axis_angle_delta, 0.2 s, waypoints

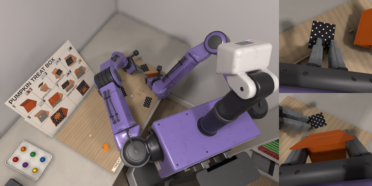R 501 -52 71, 77 -19 -61, -20 -98 6, 77. L 594 -9 28, 0 -67 -74, -100 0 0, 18. Base. Camera -41 332 1074, 40 -24 -88, -37 -92 8

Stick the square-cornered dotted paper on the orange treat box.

right position: 0.0 0.0 0.0; gripper: 7.1
left position: 0.0 -0.1 0.0; rotation: 0.74 -0.67 -0.04 0.2; gripper: 1.8
base: 0.0 0.0 0.0
